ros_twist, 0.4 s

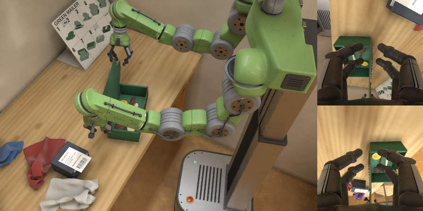R 599 -189 998, -1 26 -97, -100 -5 0, 29, tips 18 -22 146, 18 22 146, -18 22 146, -18 -22 146. L 578 200 1000, 2 -25 -97, 100 5 0, 28, tips 18 22 146, 18 -22 147, -18 -22 146, -18 21 147. Base. Camera 232 900 2113, 10 -61 -79, -98 -19 2

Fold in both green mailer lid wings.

right_twist: {linear: {x: -0.002, y: 0.052, z: 0.005}, angular: {x: -0.10, y: -0.02, z: 0.00}}
right_gripper: {position: 0.017}
right_thumb: {thumb_x: 0.000, thumb_y: 0.014, thumb_z: 0.001}
right_index: {index_x: 0.000, index_y: -0.010, index_z: 0.003}
right_middle: {middle_x: 0.000, middle_y: -0.012, middle_z: 0.003}
right_ring: {ring_x: 0.000, ring_y: 0.012, ring_z: 0.003}
left_twist: {linear: {x: 0.002, y: -0.051, z: 0.004}, angular: {x: 0.11, y: 0.00, z: 0.00}}
left_gripper: {position: 0.015}
left_thumb: {thumb_x: 0.000, thumb_y: -0.013, thumb_z: 0.001}
left_index: {index_x: 0.000, index_y: 0.011, index_z: 0.001}
left_middle: {middle_x: 0.000, middle_y: 0.012, middle_z: 0.002}
left_ring: {ring_x: 0.000, ring_y: -0.007, ring_z: 0.001}
cmd_vel: {linear: {x: 0.000, y: 0.000}, angular: {z: 0.000}}
